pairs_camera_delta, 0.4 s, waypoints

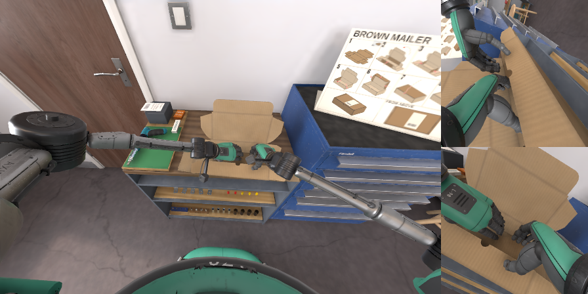R 142 58 637, -20 49 85, 4 -86 51, 49, tips 16 13 125, 21 77 125, 4 78 125, -12 78 122, -28 80 109. L 32 51 690, 3 17 98, -100 2 2, 96, tips 15 12 123, 21 -108 123, 4 -106 125, -13 -107 122, -28 -104 102. Base. Head 3 45. Camera 1350, 0 -65 -76

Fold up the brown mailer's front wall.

R: position x=+1 y=+2 z=+1 rotation rx=-1.1 ry=-0.6 rz=-1.4 grip=-24 thumb thumb_x=-1 thumb_y=+24 thumb_z=-4 index index_x=+0 index_y=+0 index_z=+0 middle middle_x=+0 middle_y=-1 middle_z=+0 ring ring_x=+0 ring_y=+0 ring_z=+0 little little_x=+0 little_y=+0 little_z=+0 | L: position x=-2 y=+12 z=+10 rotation rx=-1.1 ry=-0.2 rz=+0.7 grip=-7 thumb thumb_x=+11 thumb_y=-7 thumb_z=+3 index index_x=+9 index_y=+8 index_z=+3 middle middle_x=+0 middle_y=+0 middle_z=+0 ring ring_x=+0 ring_y=+0 ring_z=+0 | base forward=+0 left=+0 turn_left=+0.0
